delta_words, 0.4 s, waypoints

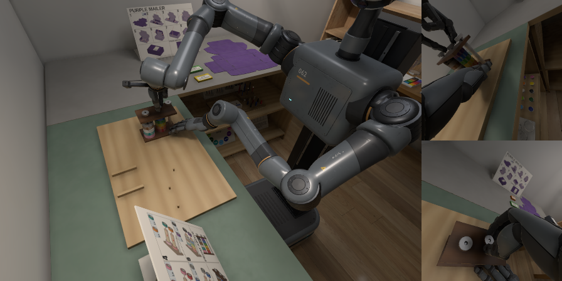R -178 515 693, 0 100 0, -13 0 99, 20, tips 16 27 124, 25 64 125, 6 62 125, -14 43 56. L -33 654 660, -5 100 2, 94 6 -34, 28, tips 58 -103 74, 33 -143 96, 6 -153 101, -22 -144 97. Base. Camera 660, 4 71 70, 100 -5 0

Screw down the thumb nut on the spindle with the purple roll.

R left 2 up 7 ccw 33 open 11t501497500i501506500m500508500r500498505 L right 2 down 11 near 3 tipnear 1 tipright 3 close 15t500500500i500499500m500517516r500500500 B500500500
